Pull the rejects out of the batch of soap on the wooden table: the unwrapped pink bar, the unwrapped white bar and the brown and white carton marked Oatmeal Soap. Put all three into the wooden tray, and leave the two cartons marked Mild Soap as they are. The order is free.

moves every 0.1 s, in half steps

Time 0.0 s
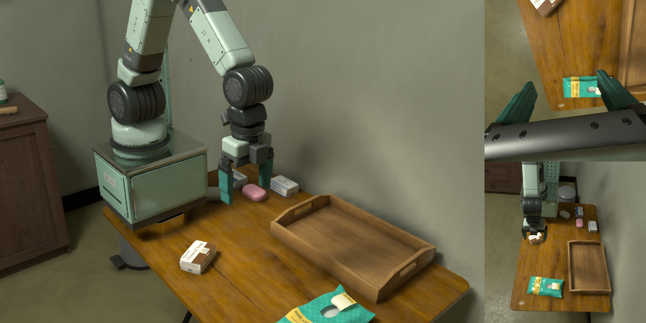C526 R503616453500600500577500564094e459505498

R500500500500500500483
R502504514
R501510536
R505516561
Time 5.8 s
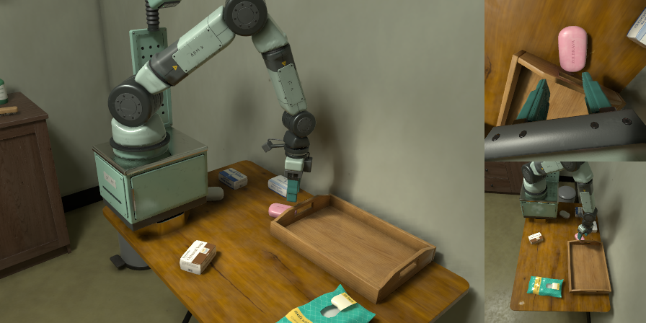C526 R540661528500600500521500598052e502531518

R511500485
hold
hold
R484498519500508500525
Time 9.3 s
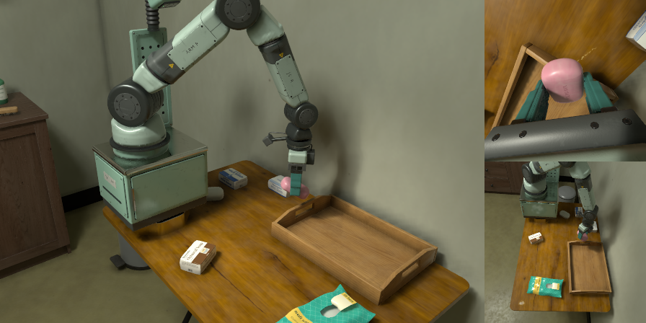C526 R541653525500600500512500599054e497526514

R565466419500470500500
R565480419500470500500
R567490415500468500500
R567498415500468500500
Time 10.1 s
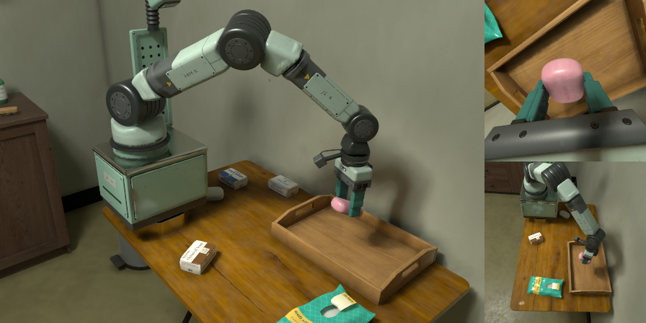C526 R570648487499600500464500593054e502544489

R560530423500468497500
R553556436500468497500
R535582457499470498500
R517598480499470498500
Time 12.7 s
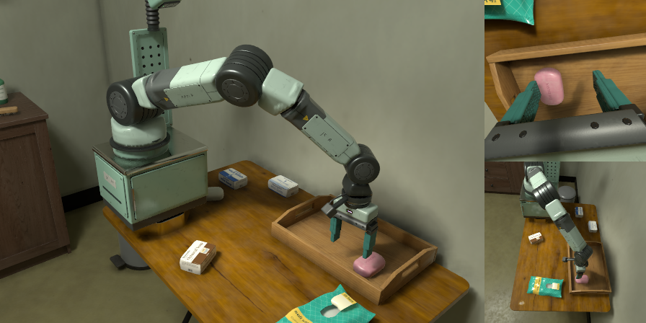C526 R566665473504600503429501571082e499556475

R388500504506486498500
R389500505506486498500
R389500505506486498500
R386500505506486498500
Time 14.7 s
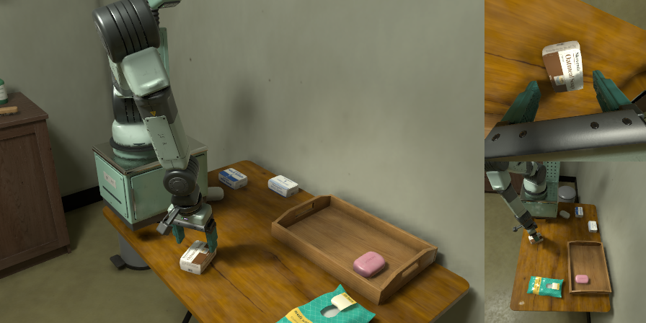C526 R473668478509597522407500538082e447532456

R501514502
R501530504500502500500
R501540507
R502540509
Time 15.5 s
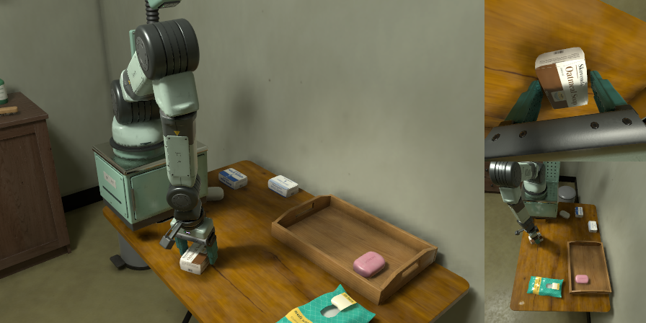C526 R473679480509597523408500538068e465541456

hold
hold
hold
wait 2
R504476502
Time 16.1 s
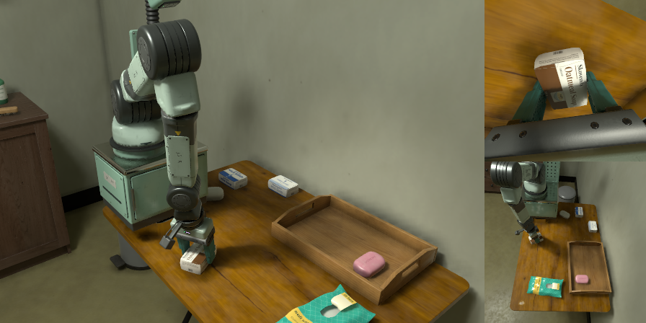C526 R473678480509597523408500538061e466541456

R512450505500502500500
R536432511500506500500
R561428522500512500500
R581440531500516500500
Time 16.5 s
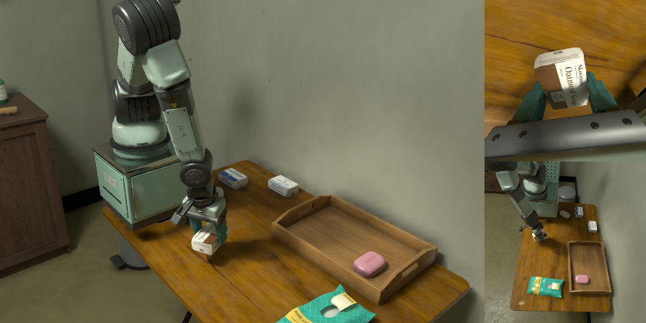C526 R483664484510597521410500544061e456530460

R592460537502518499500
R603474541502518499500
R605484540500518500500
R605492540500518500500
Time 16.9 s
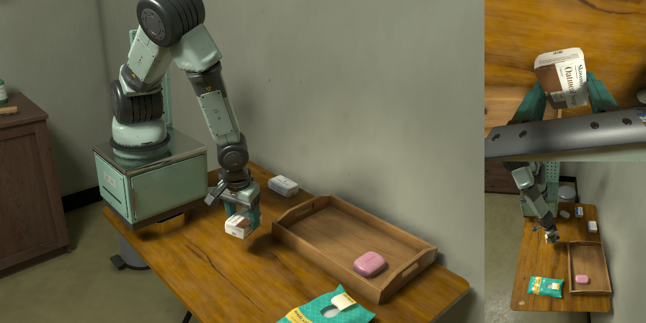C526 R506659492513597520417500556061e466527468

R605498540502516499500
R603500541500516497500
R605500540499518498500
R605502540500518500500
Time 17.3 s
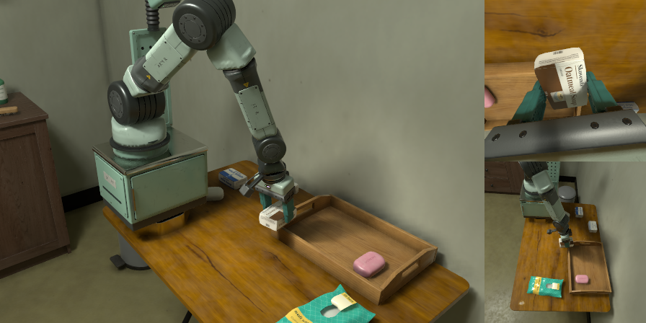C526 R529659501516597518425500567061e481529477

R603508538500518500500
R598526538499516498500
R588542533499516498500
R562558524500512500500
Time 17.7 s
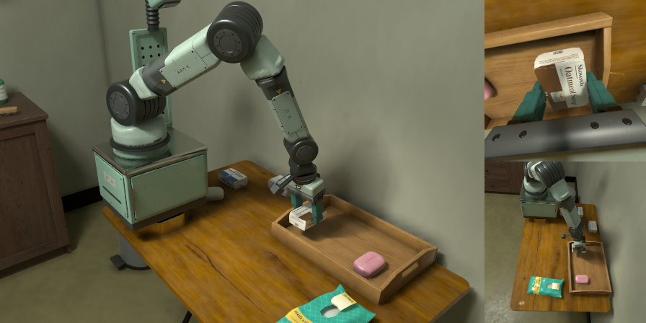C526 R549666509518597516434500575061e496538487

R533564511
R514550504
R503528500
R500516500
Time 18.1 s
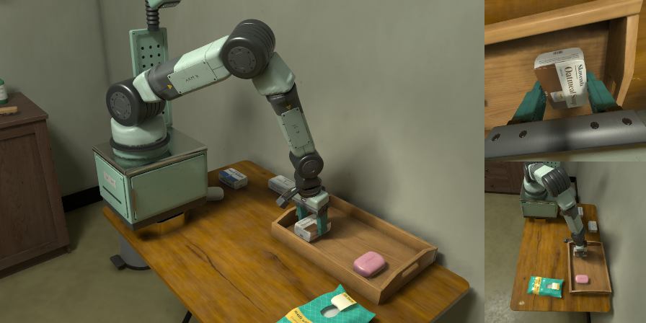C526 R552676510518597516435500576061e503547489

R500510497
hold
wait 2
R500500500500500500519
hold
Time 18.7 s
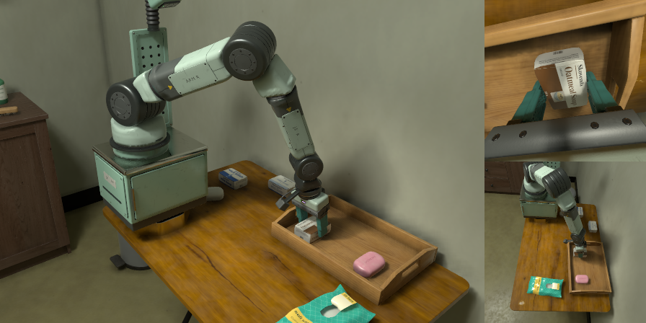C526 R552677510518597516435500576061e504548489

hold
hold
hold
hold
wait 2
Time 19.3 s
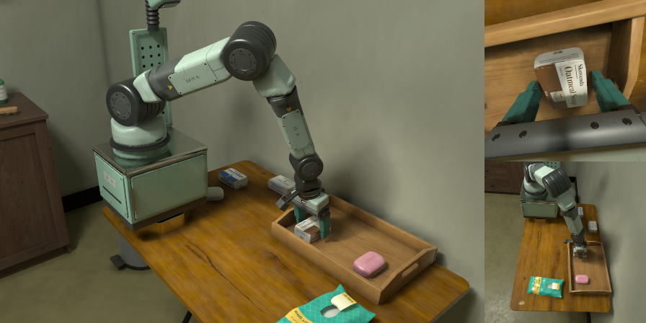C526 R552677510518597516435500576080e504548489

R498478501
R494454502500502500500
R482436513494508505500
R465428527489512512497
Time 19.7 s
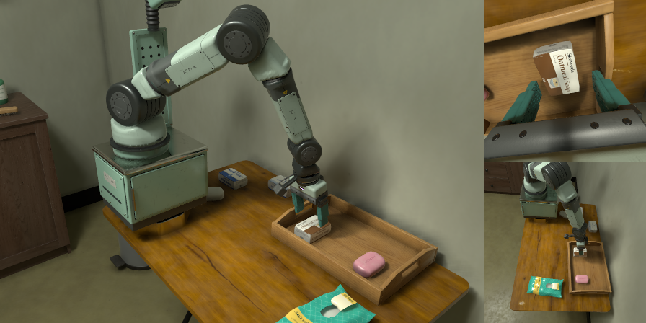C526 R549666512516598512438501578080e501540492

R444444542487516516500
R426468555489518518500
R421486562490518519500
R418496564488518520500
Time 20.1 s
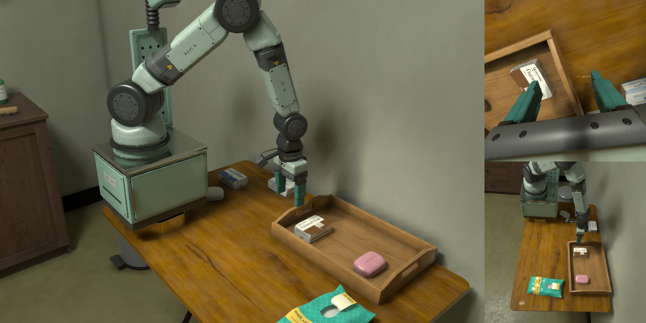C526 R533659524504600502449500586077e498527511

R417500566488518520500
R418500564490518522500
R417500566490518522500
R417502566491518521500
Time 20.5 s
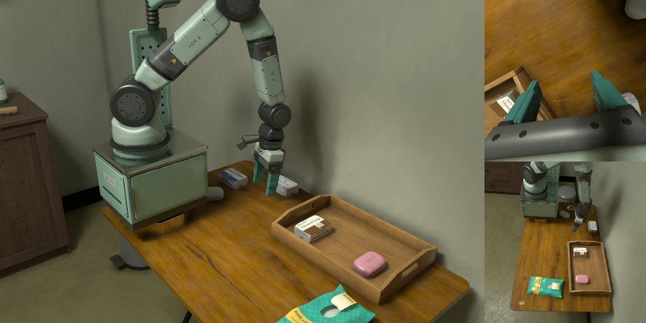C526 R515659539488599495462500592077e496524530

R417504566493518522500
R417504563493518522500
R417506563494518521500
R415512564495518522500
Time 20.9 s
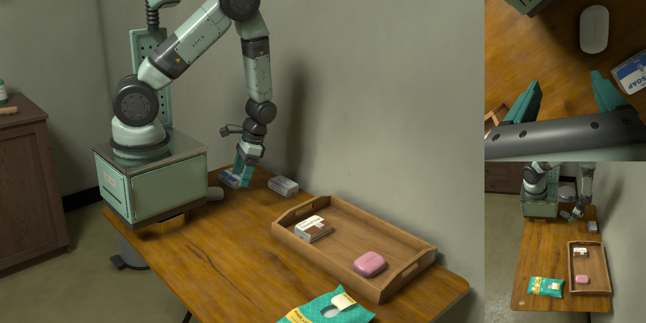C526 R496660553472596492475500597077e496525541

R416518558495518522500
R419524553497516521500
R439530536499512517500
R463530518501508510500
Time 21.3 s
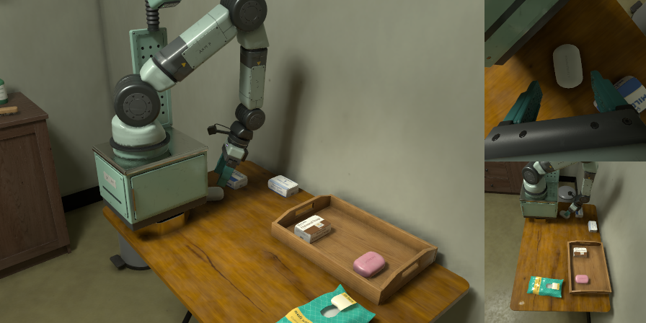C526 R481666562458590494486500599077e500532549

R482518507
hold
R500500500500500500500
hold
R497502500
R489516499
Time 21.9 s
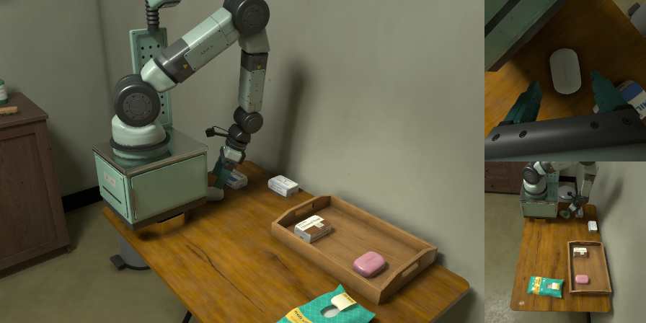C526 R480668563457590494487500599077e502535550

R480530498498502501500
R476544497
R475548495500502500500
R479538497
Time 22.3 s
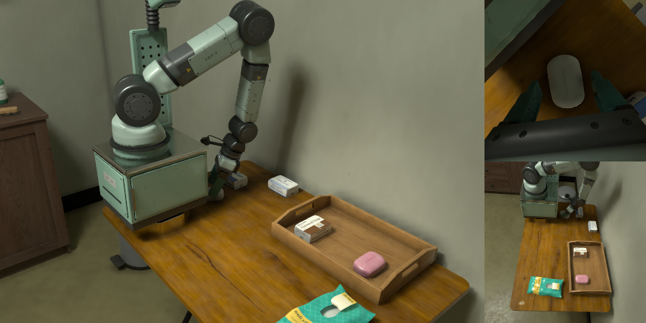C526 R474677562456590494488500599077e506543553

R489522499500500500475
R494514500
hold
R500502500
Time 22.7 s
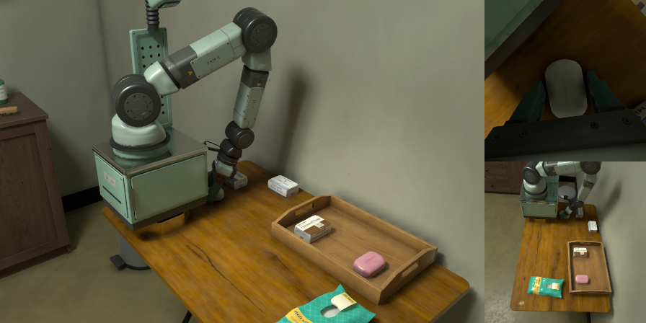C526 R473680562456590494488500599059e508547555

hold
hold
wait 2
R503478497
R509454492
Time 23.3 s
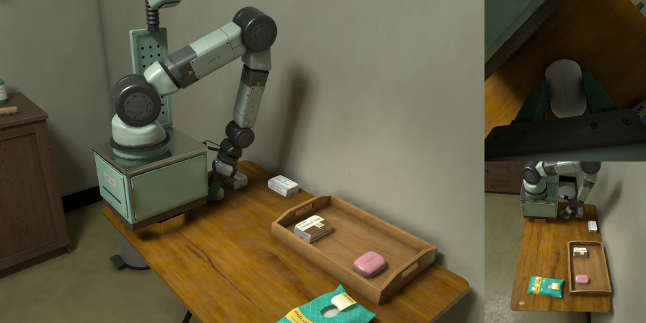C526 R473678562456590494488500599055e507545554

R527436480500494500500
R546430464500490500500
R564440451500488500500
R576456441500484500500
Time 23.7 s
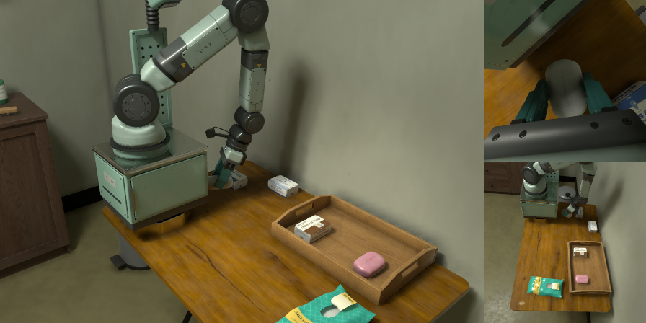C526 R482664555457590492482500598055e501532544

R582474436500484500500
R583486434498484501500
R585492433498484501500
R586496432500484500500
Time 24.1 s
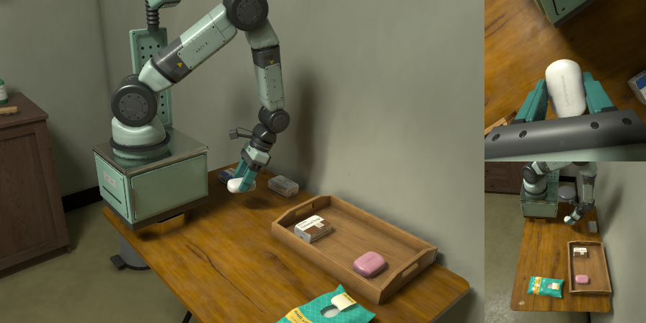C526 R501660540458590487470500595055e502531534

R583500434500486500500
R583500434499486498500
R586500435499484498500
R588500433500484500500
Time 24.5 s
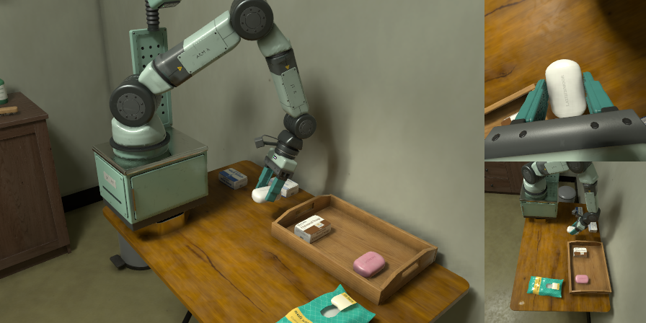C526 R519660525460590482459500591055e506535527

R586500435500484500500
R585502436499484498500
R583504434499484498500
R585504433500486500500
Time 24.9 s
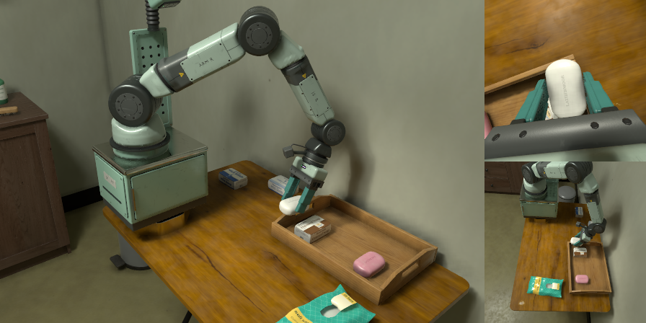C526 R538660511462590477448500586055e510543520

R586508435500484500500
R583516437500484497500
R582528439500484497500
R576540444500486500500
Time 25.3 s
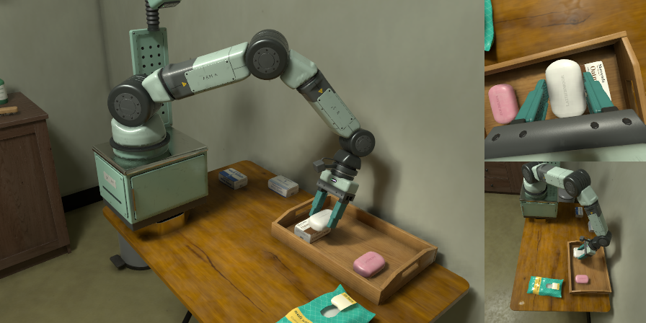C526 R557664496465590473439500579055e516557513

R554554459500490500500
R532560476
R515550490
R504530499499500498500
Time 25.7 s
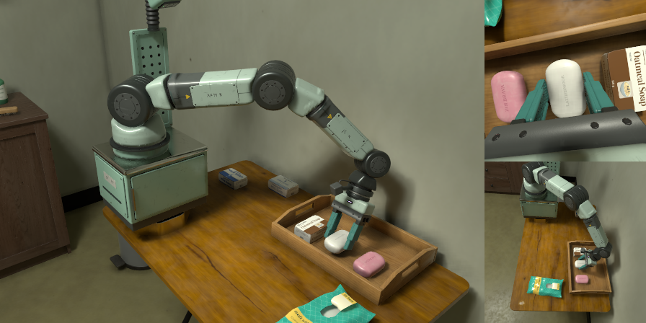C526 R565675490466590472435499576055e520573511

R500518503
R500508503
R501504502
hold
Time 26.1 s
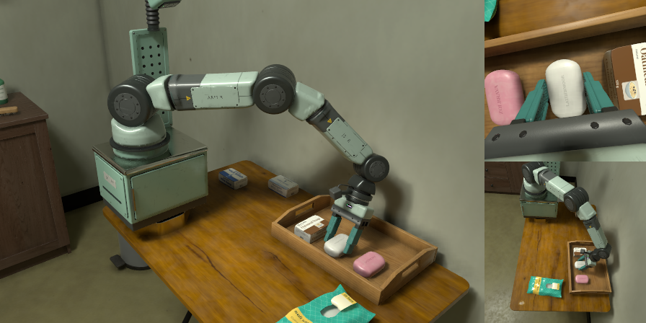C526 R565678490466590472435500576055e520575511

hold
hold
R500500500500500500520
hold
hold
